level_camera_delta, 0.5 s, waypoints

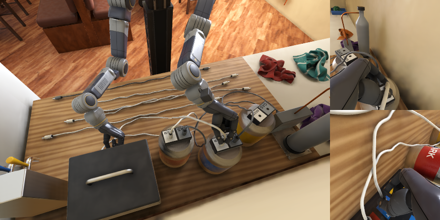R -214 685 207, -7 62 -78, 88 40 24, 0, tips 17 37 124, 16 55 125, 7 44 69, -9 40 61, -21 40 55. L 190 494 190, 8 74 -67, -99 0 -11, 0, tips 16 -36 124, 17 -57 126, 6 -44 74, -10 -40 66, -21 -39 59. Base. Camera 736, 0 85 52, 100 0 0

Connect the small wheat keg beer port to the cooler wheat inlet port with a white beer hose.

R505494479499500500501t500510496i502489496m500500495r499501496l500501497 L502527501501500500500t497499500i499500500m500500500r500500500l500500500 B500500500
